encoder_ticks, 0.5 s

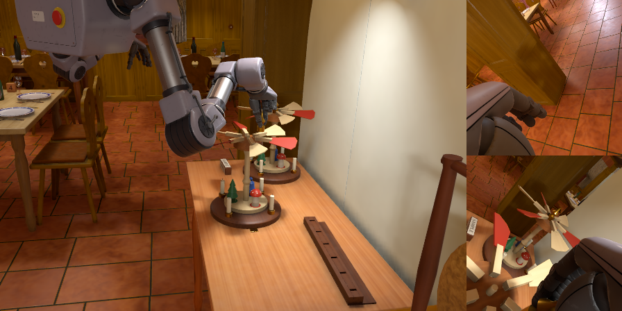R joints -16 29 134 23 -67 0, 412 -321 1163, 17 -7 -98, 93 34 14, 8, tips 14 35 123, 21 57 125, 5 58 125, -12 43 56, -28 40 51. L joints 29 27 96 27 -88 3, 593 425 1247, 0 0 -100, -100 0 0, 96, tips 15 12 123, 26 -105 124, 5 -106 125, -16 -106 122, -40 -102 103. Torso joints 797. Base. Camera -697 -978 1526, 77 53 -35, 57 -82 3
1864,2382,3568,2313,1282,2044,8,14,35,123,21,57,125,5,58,125,-12,43,56,-28,40,51,2381,2354,3142,2351,1050,2080,96,15,12,123,26,-105,124,5,-106,125,-16,-106,122,-40,-102,103,797,0,0,2048

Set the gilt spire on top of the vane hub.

1923,2413,3545,2535,1252,1811,0,17,58,114,20,44,120,5,47,119,-12,43,56,-27,39,51,2381,2354,3142,2351,1050,2080,96,15,12,123,26,-105,124,5,-106,125,-16,-106,122,-40,-102,103,797,0,0,2048
